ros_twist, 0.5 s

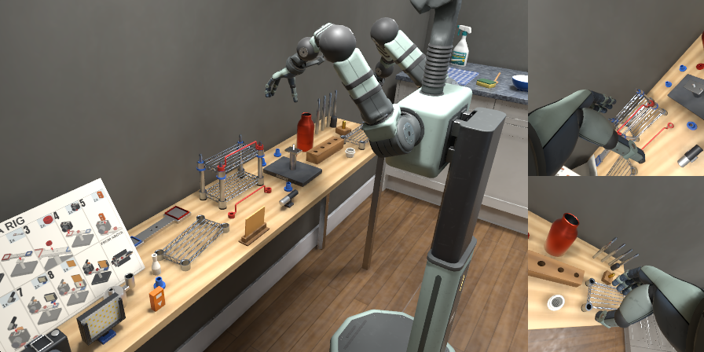R 444 -394 248, 0 0 -100, 84 -55 0, 50, tips 12 9 104, 18 72 105, 3 72 105, -10 73 102. L 505 118 405, 0 0 -100, -100 0 0, 81, tips 13 10 103, 18 -89 104, 3 -89 105, -11 -90 102. Base. Camera -337 1322 914, 53 -69 -49, -79 -61 1

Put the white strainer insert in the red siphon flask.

right_twist: {linear: {x: 0.029, y: 0.040, z: -0.220}, angular: {x: -0.01, y: -0.01, z: -0.49}}
right_gripper: {position: 0.054}
right_thumb: {thumb_x: 0.000, thumb_y: 0.000, thumb_z: 0.000}
right_index: {index_x: 0.000, index_y: 0.000, index_z: 0.000}
right_middle: {middle_x: 0.000, middle_y: 0.000, middle_z: 0.000}
right_ring: {ring_x: 0.000, ring_y: 0.000, ring_z: 0.000}
left_twist: {linear: {x: -0.001, y: 0.001, z: 0.000}, angular: {x: 0.00, y: 0.00, z: 0.00}}
left_gripper: {position: 0.081}
left_thumb: {thumb_x: 0.000, thumb_y: 0.000, thumb_z: 0.000}
left_index: {index_x: 0.000, index_y: 0.000, index_z: 0.000}
left_middle: {middle_x: 0.000, middle_y: 0.000, middle_z: 0.000}
left_ring: {ring_x: 0.000, ring_y: 0.000, ring_z: 0.000}
cmd_vel: {linear: {x: 0.000, y: 0.000}, angular: {z: 0.000}}
